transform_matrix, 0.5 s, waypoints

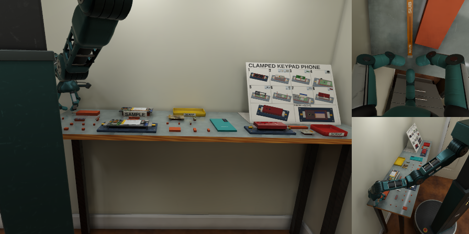R 144 596 14, 0 0 -100, -81 -58 0, 24, tips 0 -20 137, 18 10 136, -17 10 136. Base. Camera -163 -530 296, 64 72 -28, 75 -66 3
matrix: 0.581 -0.814 0.001 0.144 -0.814 -0.581 -0.002 0.596 0.002 0.000 -1.000 0.014; gripper: 0.024; thumb: 0.000 -0.020 0.137; index: 0.018 0.010 0.136; middle: -0.017 0.010 0.136
base: 0.000 0.000 0.000

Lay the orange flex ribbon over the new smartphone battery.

matrix: 0.581 -0.814 0.001 0.144 -0.814 -0.581 0.000 0.596 0.000 -0.001 -1.000 -0.002; middle: -0.018 0.010 0.136
